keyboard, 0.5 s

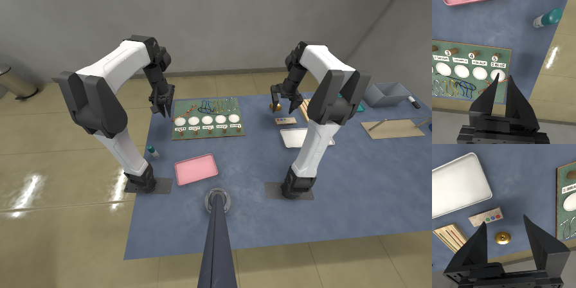R 314 510 481, -4 100 -4, -100 -4 4, 75. L -211 469 421, 5 100 -4, -100 5 2, 20. Camera 620, 0 86 51, 100 0 0

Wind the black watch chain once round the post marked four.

L> d88 f33 w81 i8 e11 l2
